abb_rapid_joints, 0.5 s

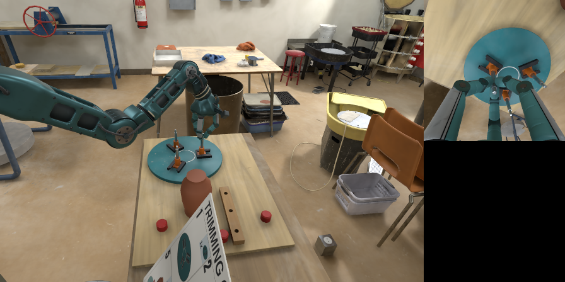R joints -4 42 80 -16 -89 -157, 622 10 115, -7 2 -100, -91 40 7, 5, tips 0 -11 151, 9 5 152, -10 6 152. Torso joints 718. Base. Camera 147 -601 608, 54 63 -56, 77 -63 3
MoveAbsJ [-3.8,41.8,80.1,-16.0,-89.3,-157.1], vmax, fine, tool0;
g_MoveTo 4.7;
Set_thumb [0.0,-10.9,151.4];
Set_index [8.5,4.9,151.7];
Set_middle [-9.7,5.6,151.5];
Set_torso [717.9];
Set_base [0.0,0.0,0.0];

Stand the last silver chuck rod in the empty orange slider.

MoveAbsJ [-3.8,40.8,79.1,-16.0,-87.4,-156.5], vmax, fine, tool0;
g_MoveTo 0.0;
Set_thumb [0.0,-1.9,146.6];
Set_index [-3.2,-1.9,143.9];
Set_middle [2.3,-1.8,143.7];
